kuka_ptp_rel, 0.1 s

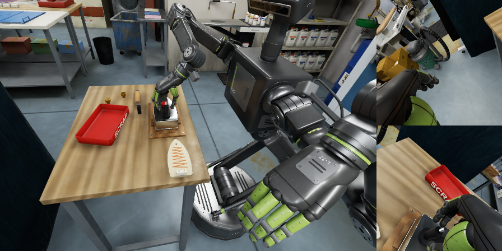R joints 119 22 -102 125 -105 82 -75, 397 -21 974, 0 0 -100, 100 -1 0, 33, tips 15 23 125, 24 71 125, 6 71 125, -10 40 66, -21 39 60. L joints -25 77 84 120 87 -115 27, 270 480 1099, 1 0 -100, -97 -26 -1, 96, tips 15 12 123, 21 -106 124, 4 -106 125, -13 -107 122, -28 -104 102. Torso joints 337. Base. Camera 462 596 1406, -20 -73 -65, -98 20 6

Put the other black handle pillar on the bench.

R: GRIP(24.9)
R: SET_thumb({thumb_x -0.1, thumb_y 5.9, thumb_z 0.0})
R: SET_index({index_x 0.0, index_y -5.1, index_z 0.0})
R: SET_middle({middle_x 1.2, middle_y -5.9, middle_z 0.1})
